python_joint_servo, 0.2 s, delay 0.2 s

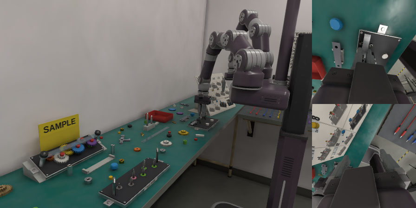R joints 47 17 26 121 -1 16 9, 257 -401 176, -1 0 -100, -82 -57 0, 94. L joints -47 56 20 80 0 24 -42, 360 -128 45, 0 1 -100, -100 -1 0, 15. Torso joints 783. Base. Camera -110 1222 450, 50 -83 -24, -85 -52 4
right.servo_j([0.821, 0.293, 0.457, 2.110, -0.013, 0.285, 0.158])
right.gripper.move(0.094)
left.servo_j([-0.814, 0.970, 0.351, 1.400, -0.007, 0.427, -0.739])
left.gripper.move(0.015)
torso.move(0.783)
base.move(0.000, 0.000, 0.000)

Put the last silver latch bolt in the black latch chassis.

right.servo_j([0.822, 0.294, 0.456, 2.110, -0.012, 0.286, 0.156])
left.servo_j([-0.815, 0.974, 0.353, 1.396, -0.009, 0.421, -0.737])
left.gripper.move(0.009)
